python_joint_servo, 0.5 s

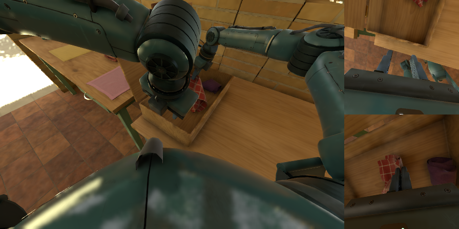R joints 97 32 -108 62 109 -66 -12, 626 -206 126, 16 23 -96, 62 -78 -8, 3. L joints 116 9 -90 121 95 -87 67, 316 -29 242, 34 0 -94, -66 -71 -24, 44. Torso joints 371. Base. Head -8 52. Camera 104 -11 492, 61 -9 -79, -14 -99 0
right.servo_j([1.688, 0.555, -1.878, 1.082, 1.910, -1.152, -0.211])
right.gripper.move(0.003)
left.servo_j([2.019, 0.156, -1.578, 2.112, 1.657, -1.525, 1.177])
left.gripper.move(0.044)
torso.move(0.371)
base.move(0.000, 0.000, 0.000)
head.move(-0.140, 0.909)

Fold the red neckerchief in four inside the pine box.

right.servo_j([1.833, 0.648, -1.867, 1.250, 1.934, -1.253, 0.110])
right.gripper.move(0.000)
